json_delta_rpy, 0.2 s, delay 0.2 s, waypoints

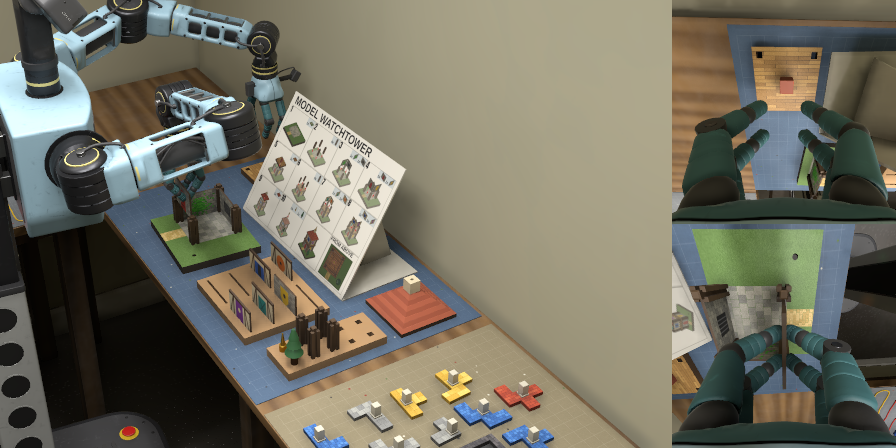R 319 85 122, -1 -1 -100, -100 -6 1, 0, tips 19 -6 130, 19 7 130, -19 6 130, -19 -7 130. L 579 254 143, 0 0 -100, 13 -99 0, 34, tips 19 25 131, 19 -25 131, -19 -25 131, -19 25 131. Base. Camera -178 -1845 1305, 34 77 -54, 91 -41 0

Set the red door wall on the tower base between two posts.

{"right": {"position": {"x": 0.2, "y": -0.9, "z": -8.5}, "rotation": {"roll": 0.3, "pitch": -0.7, "yaw": -0.5}, "thumb": {"thumb_x": 0.0, "thumb_y": 28.0, "thumb_z": -20.0}, "index": {"index_x": 0.0, "index_y": -42.0, "index_z": -39.0}, "middle": {"middle_x": 0.0, "middle_y": -40.3, "middle_z": -36.6}, "ring": {"ring_x": 0.0, "ring_y": 40.0, "ring_z": -35.6}}, "left": {"position": {"x": 0.1, "y": -0.5, "z": 0.1}, "rotation": {"roll": 0.1, "pitch": 0.0, "yaw": 0.0}, "thumb": {"thumb_x": 0.0, "thumb_y": -0.2, "thumb_z": 0.2}, "index": {"index_x": 0.0, "index_y": -0.2, "index_z": 0.0}, "middle": {"middle_x": 0.0, "middle_y": -0.2, "middle_z": 0.0}, "ring": {"ring_x": 0.0, "ring_y": 0.2, "ring_z": 0.1}}, "base": {"forward": 0.1, "left": 0.1, "turn_left": 0.0}}
